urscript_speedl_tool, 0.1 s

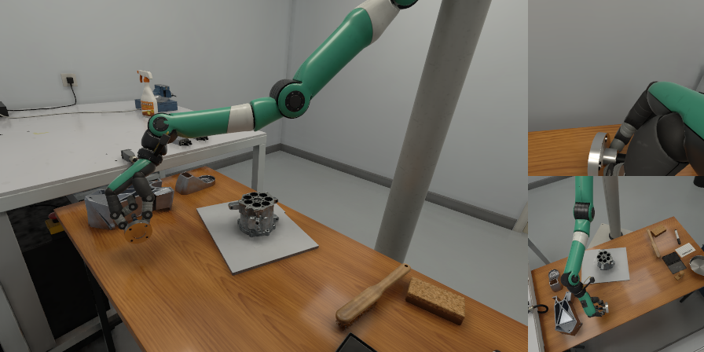R -301 415 588, 30 87 -39, -90 12 -43, 7, tips 20 38 153, 24 75 154, 9 55 79. Camera 1224, 2 41 91, 100 -6 0

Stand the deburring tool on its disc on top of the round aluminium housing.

speedl(in_tool([0.030, -0.040, -0.052, 0.36, -0.57, -0.33]), a=5)
rq_move(255)
set_thumb([0.000, 0.000, 0.000])
set_index([0.000, 0.000, 0.000])
set_middle([0.000, 0.000, 0.000])
